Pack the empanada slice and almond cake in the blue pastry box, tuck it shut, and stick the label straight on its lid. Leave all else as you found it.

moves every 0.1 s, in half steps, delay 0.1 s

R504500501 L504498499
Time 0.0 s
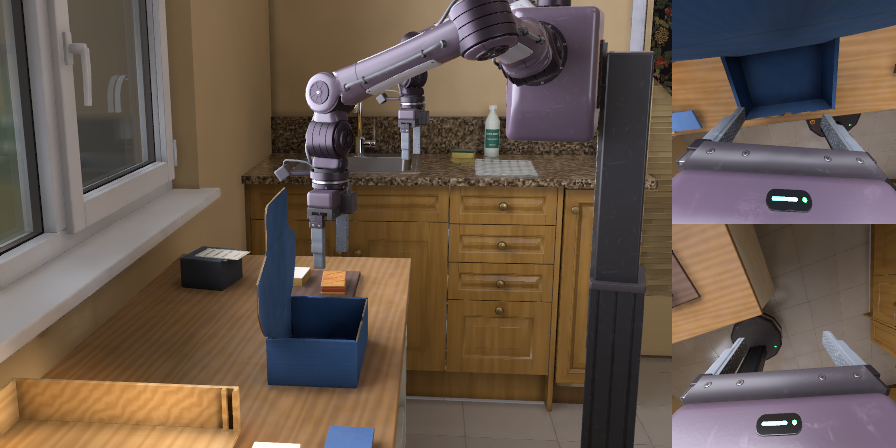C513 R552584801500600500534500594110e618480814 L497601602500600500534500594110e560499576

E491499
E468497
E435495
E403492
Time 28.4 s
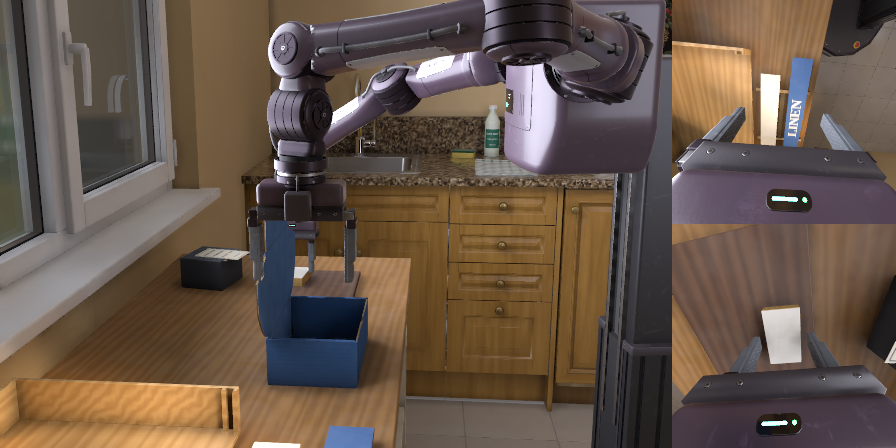C513 R475642719500600500402500520066e535531694 L489581507500600500599500488110e553498473

R504512497
hold
hold
R504496499502500500482
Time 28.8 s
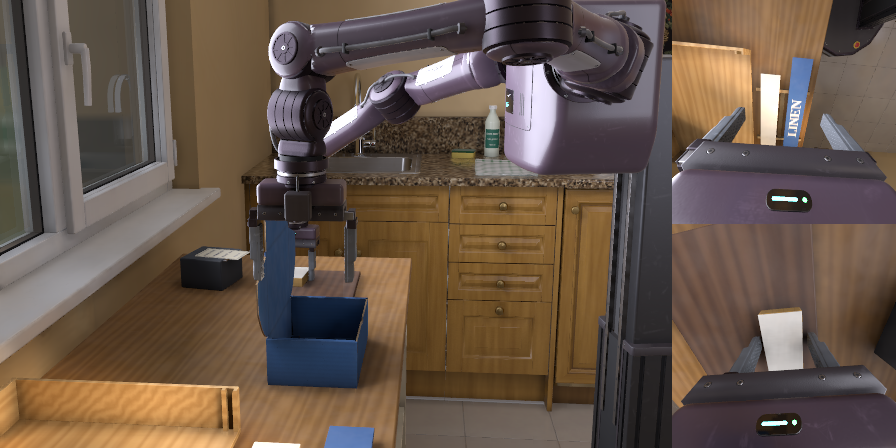C513 R475646719500600500402500520066e534535691 L489581507500600500599500488110e553498473

hold
hold
hold
hold
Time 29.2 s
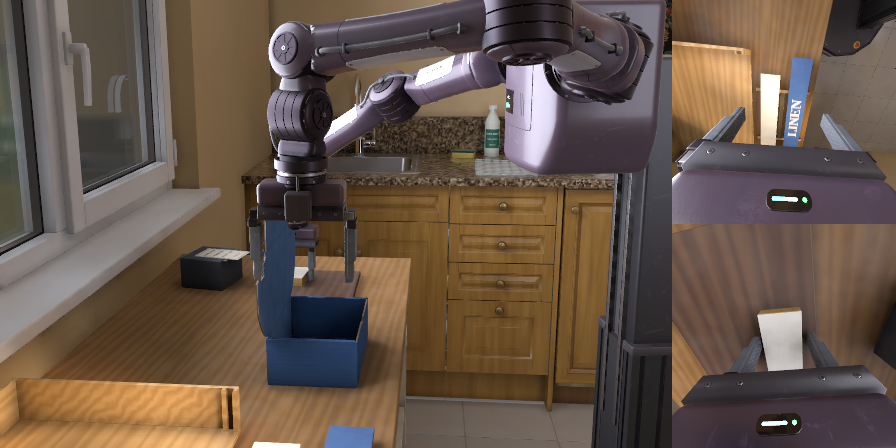C513 R475645719500600501402500520066e534535690 L489581507500600500599500488110e553498473

hold
hold
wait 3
R507496496
R507496494
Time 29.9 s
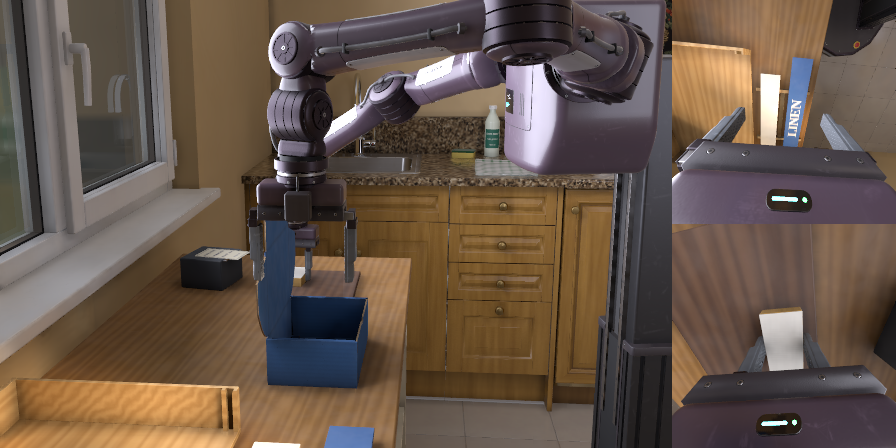C513 R475645719500600501402500520051e534535690 L489581507500600500599500488110e553498473

hold
hold
R505480497
R505460497
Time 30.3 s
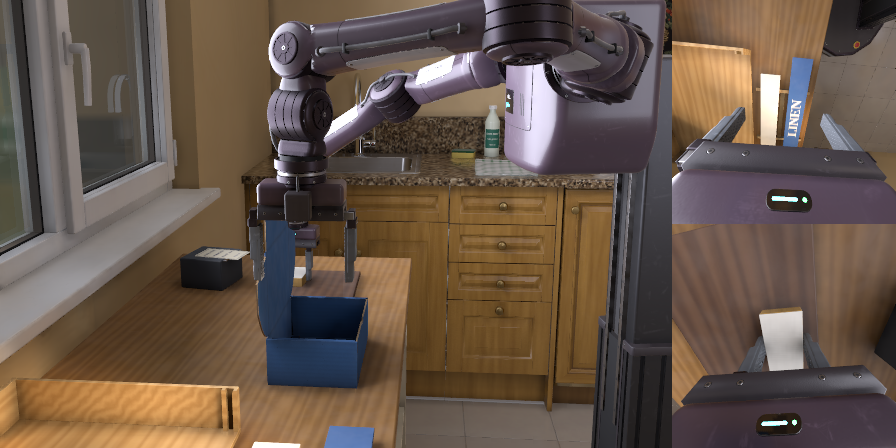C513 R476645719500600501402500520051e535534691 L489581507500600500599500488110e553498473

R507442494
R511432483
R517440466498512500500e521452534
R524458448498524500500e525468530
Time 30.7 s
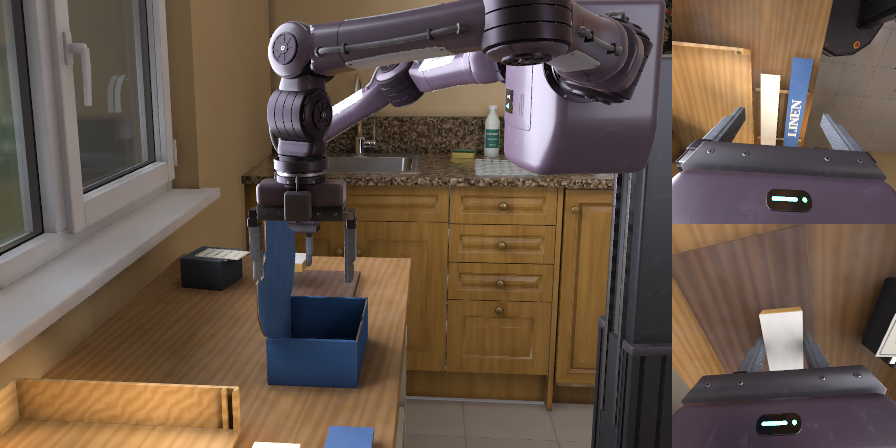C513 R476634717500600501402500520051e539525699 L489581507500600500599500488110e553498473

R530472430500532500500e526484525
R534480419500534500500
R535484415500534500500
R538486417500536498500
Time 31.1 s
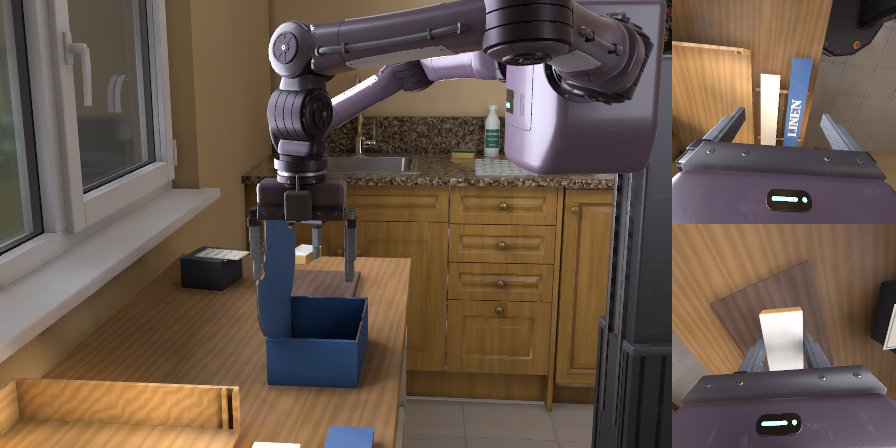C513 R482627703499600500409499541051e547519707 L489581507500600500599500488110e553498473

R535484415500536498500
R535486415500536500500
R537486415498536500500
R538486417498536500500e491500494
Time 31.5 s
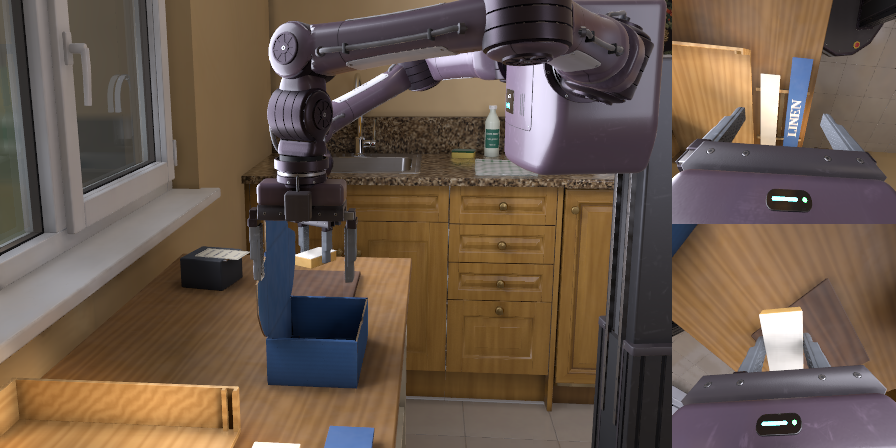C513 R489624684500600501424499564051e550520709 L489581507500600500599500488110e553498473

R534484417500536500500e481498488
R529486416500534500500
R526488419498534500500
R522490422498536498500
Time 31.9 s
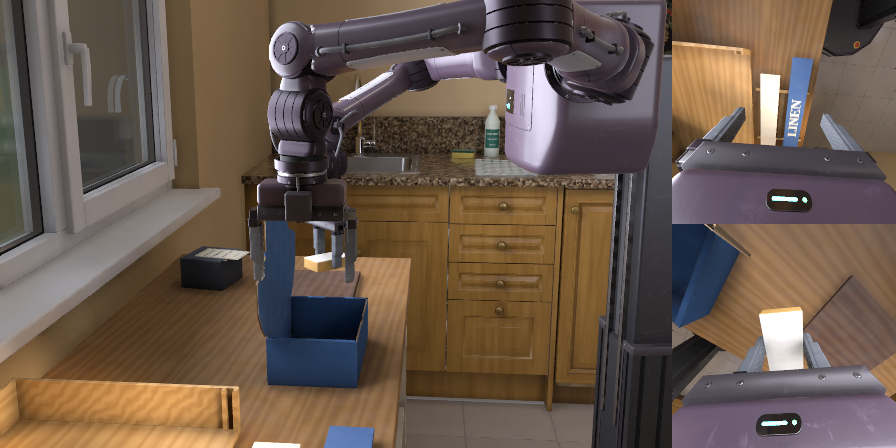C513 R496622665499600501444499583051e548520707 L489581507500600500599500488110e553498473

R518492421500536498500
R513494418500534500500
R505494409500534500500e449512449
R496496405500534500500e442512437
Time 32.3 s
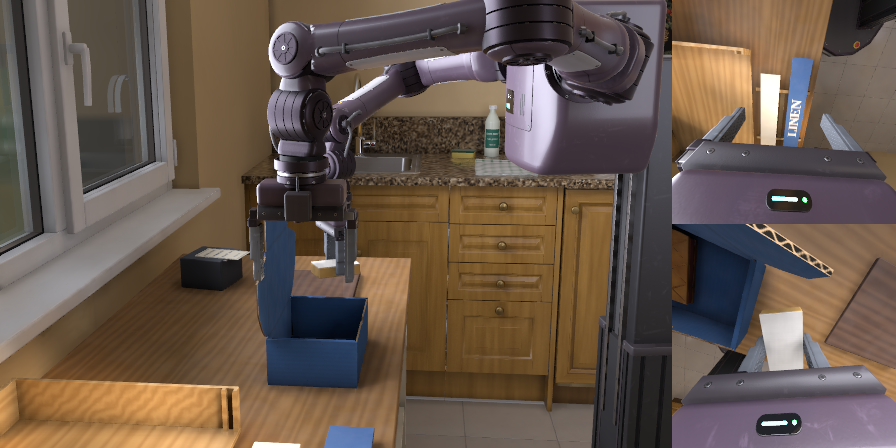C513 R500620647500600500468500595051e541523702 L489581507500600500599500488110e553498473

R488500402500534500500
R485504407500534500500
R482502416498532500500
R484502426498530500500
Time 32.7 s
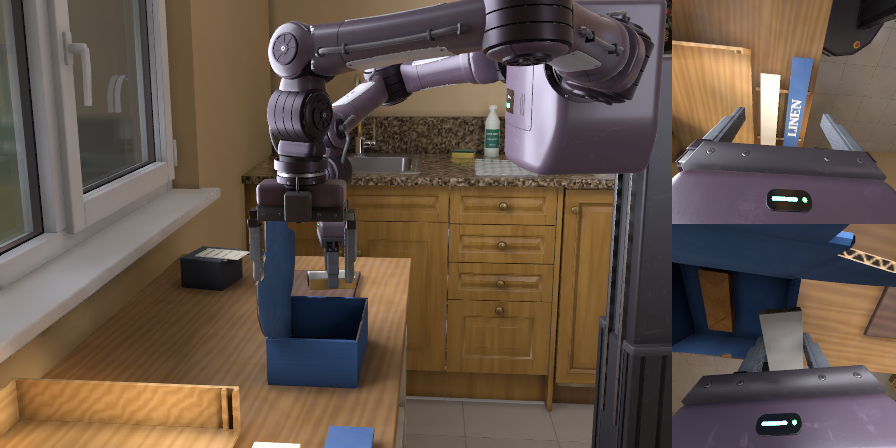C513 R497620626500600501494499600051e529527687 L489582507500600500599500488110e553498473

R489500447500522500500
R493500469500512500500
R497498486498506502500
hold
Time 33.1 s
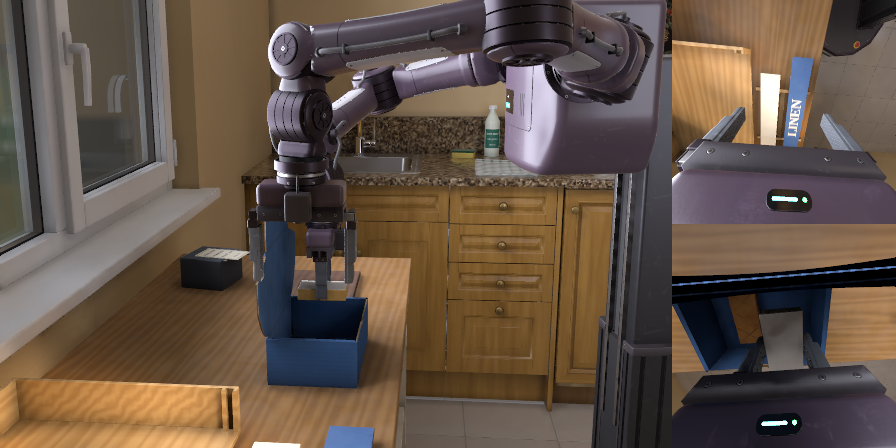C513 R494621613501600501511499599051e524530676 L489582507500600500599500488110e553498473

hold
hold
hold
hold
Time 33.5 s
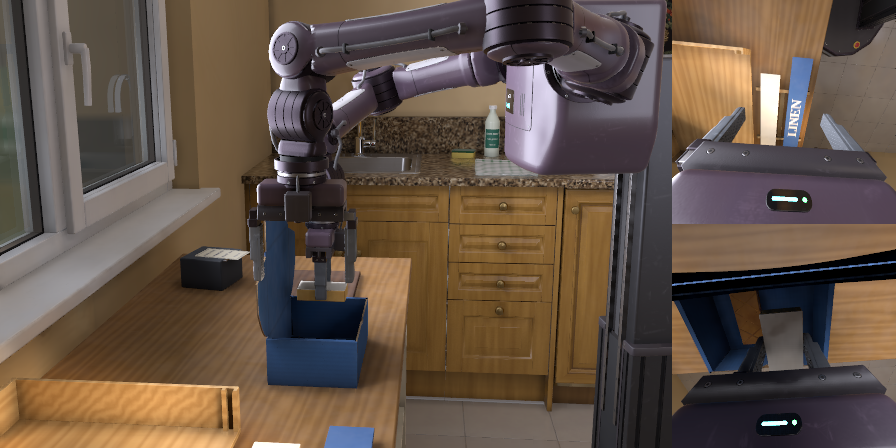C513 R493621613500600500512500599051e524530676 L489581507500600500599500488110e553498473

R501500504
R499500504
R501500504
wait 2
R499514504
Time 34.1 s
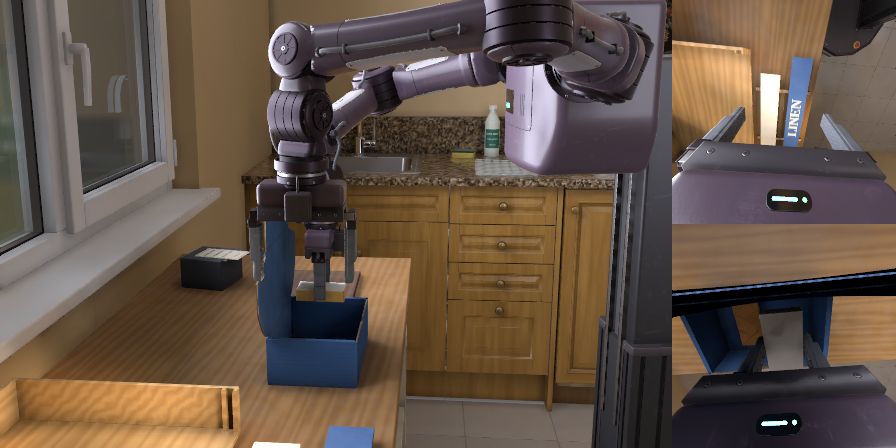C513 R493621613500600500512500599051e524530676 L489582507500600500599500488110e553498473

R497534505e495508485
R497552505
R497562505500500500500
R501568504
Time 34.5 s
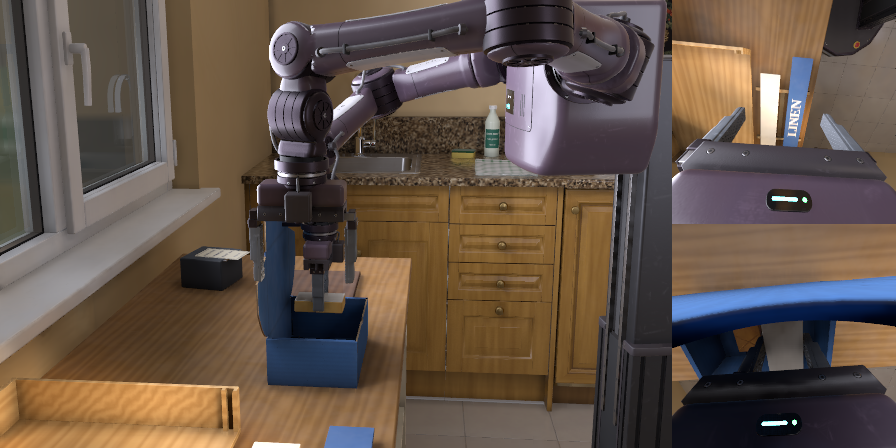C513 R492628614500600500512500599051e524532675 L489582507500600500599500488110e553498473

R500564502
R502552502
R504536501
R502526502
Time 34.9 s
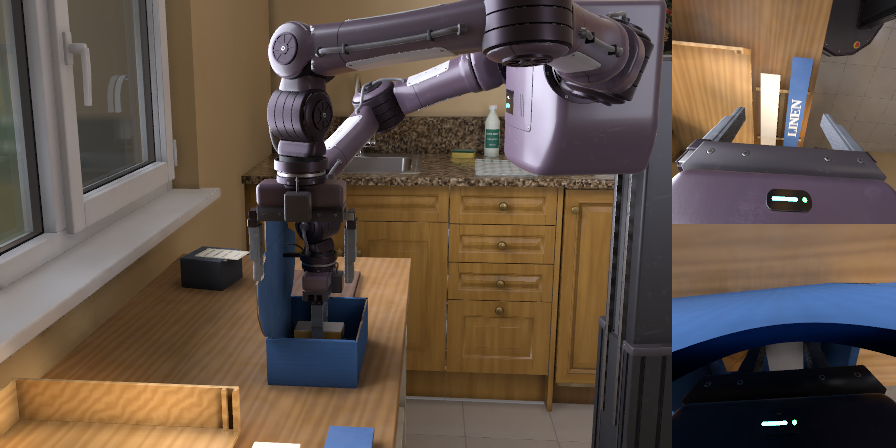C513 R492643614500600500512500599051e524539671 L489582507500600500599500488110e553498473

R502520502500500500513
R502512502
hold
hold
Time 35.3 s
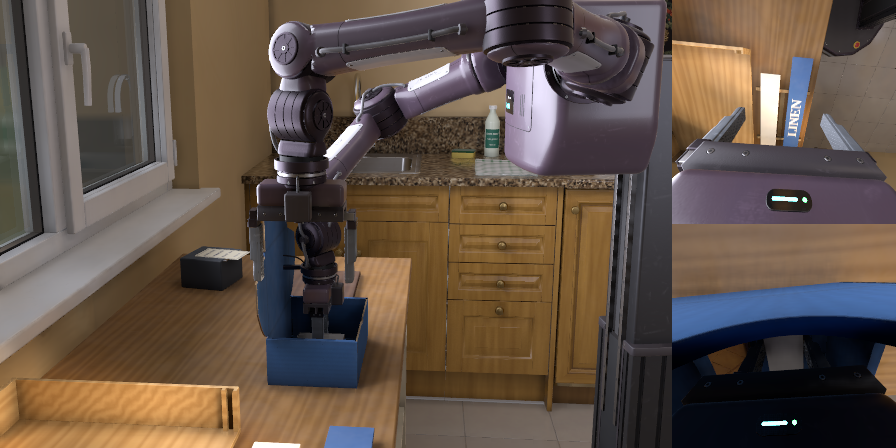C513 R492648614501600501512499599051e525541669 L489581507500600500599500488110e553498473

hold
hold
hold
hold
R503484504 L500500510
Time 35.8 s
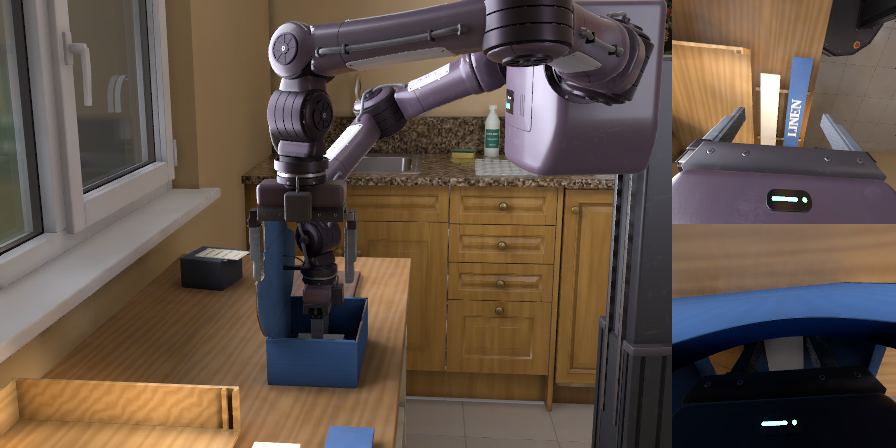C513 R492648614500600501512499599064e525541669 L489582507500600500599500488110e553498473

R505464503 L496500521500500500489e481490516
R508438500e493468516 L488502539e469480529
R511418502e492460520 L481506557500500500477e458474542
R512410508e497460525 L477508574e448482552
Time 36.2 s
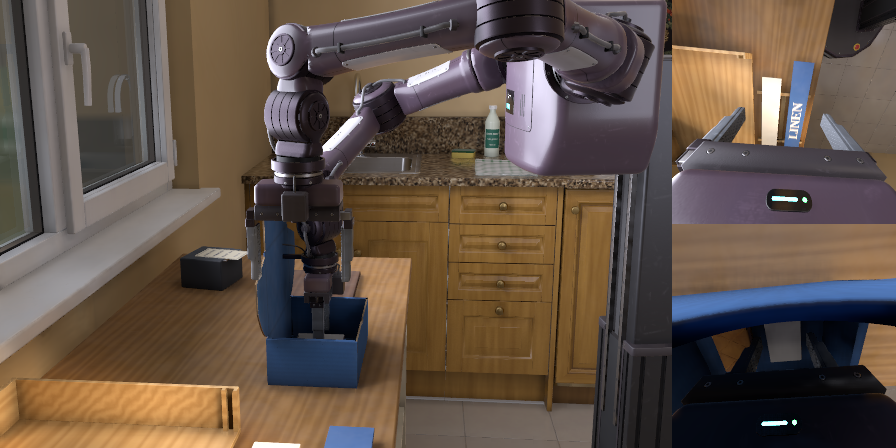C513 R493640613500600500512500599064e524537672 L487582511500600500599500488110e550496476

R512410510500498500500e499460525 L471510586500500502476
R509426514500486500500e501462524 L470512592
R508444521500474498500e500460520 L470514592500500500488
R508454527500468498500e500452520 L470512592
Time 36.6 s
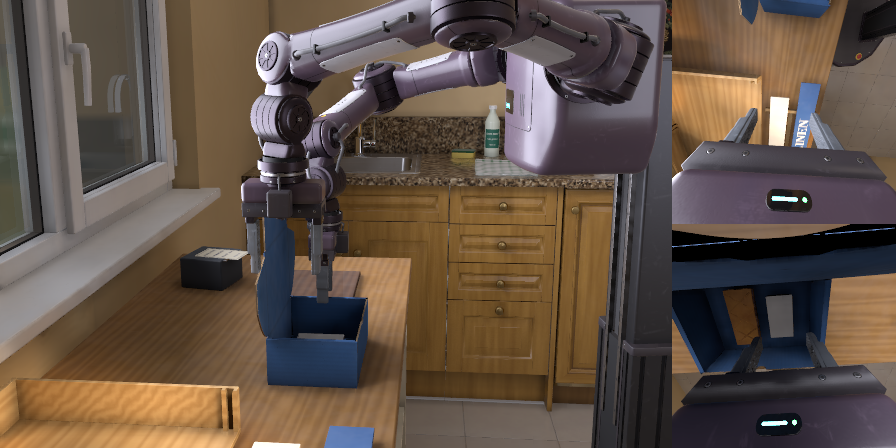C513 R494621616499600500507500600064e524528679 L481585529500600500599500488075e539494487

R507456531500466500500e502448520 L468512591500502502488
R509456535500466500500e507446523 L470512590
R509456535500464500500e506448519 L471512588500500500492
R507458533500464500500e513456522 L477510576
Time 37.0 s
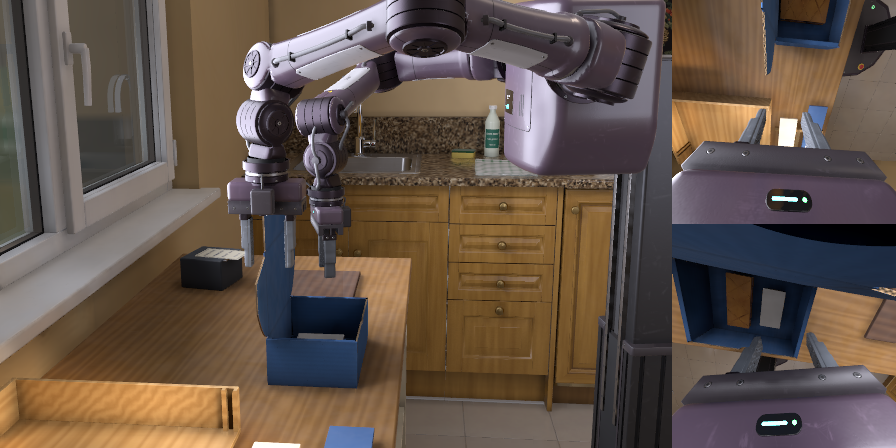C513 R496611622500600500482500598064e526517685 L473588549500600500599500488051e528496503

R507458533500464500500e514458519 L480508561500500502500
R509458533502464500500e514456518 L488504539
R507458531502466500500e516458517 L496502519
R504460530500466500500e517464515 L499500506
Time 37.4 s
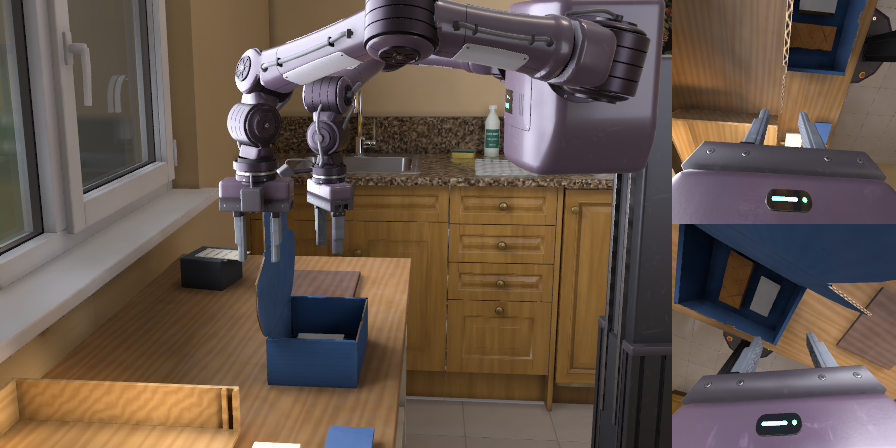C513 R497602630500600500455500589064e530506690 L469590564500600500599500488042e523498517

R502464528500466500500 L502500500500500500497
R495468526502464500500e512474510
R491474524502464498495e506468499
R486478523500466500500e506474499
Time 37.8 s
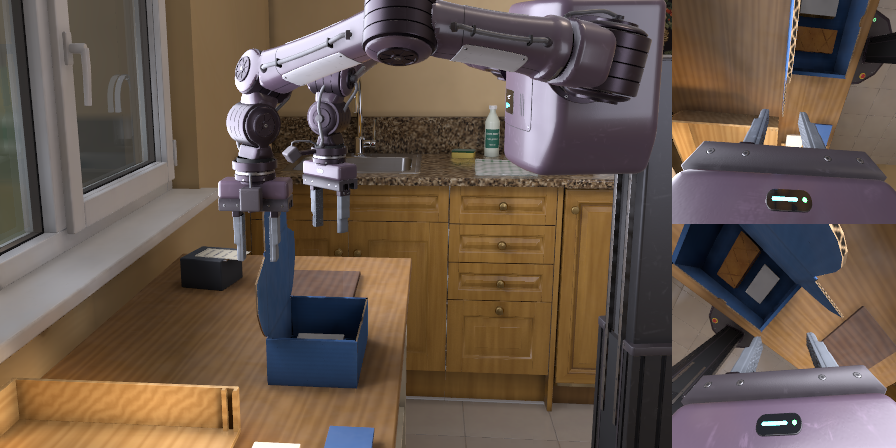C513 R497594637500600500432500574064e535499695 L468590565500600500599500488042e523499519

R482480520500466500490
R475486517500464500500
R469492517500464500491
R466496513500466500500
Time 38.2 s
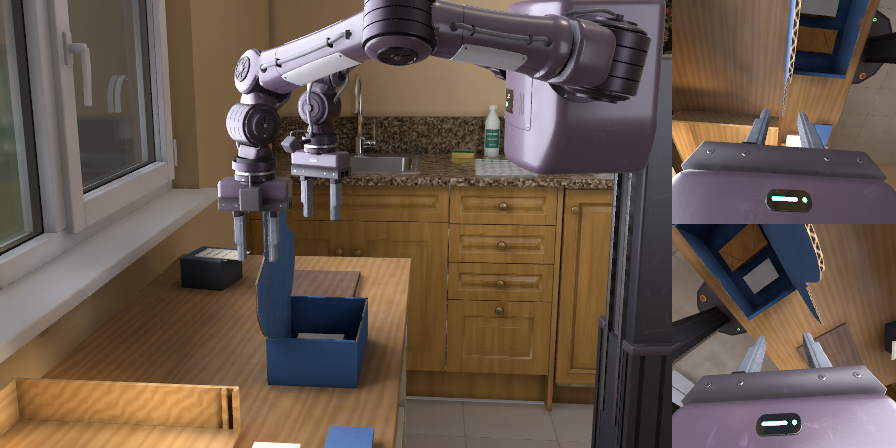C513 R492590642500600500415500552053e536495695 L468591565500600500599500488039e523498519

R461498510502466502495
R461500508502464502500
R463500508500466500497
R469500509500472500500
